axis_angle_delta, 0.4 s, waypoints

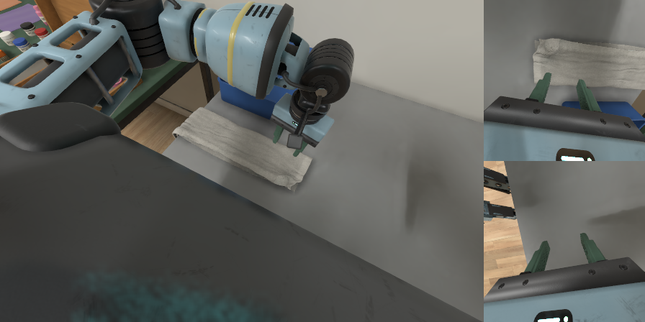R 369 -351 162, 0 42 -91, 100 1 1, 60. L 458 60 118, 2 9 -100, 15 99 9, 50. Base. Head 29 60. Camera 168 32 504, 44 24 -87, 48 -88 0

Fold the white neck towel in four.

left position: 0.7 -4.9 -3.0; rotation: 0.05 -0.03 1.00 8.5
base: 0.0 0.0 0.0
head: -0.1 -0.1
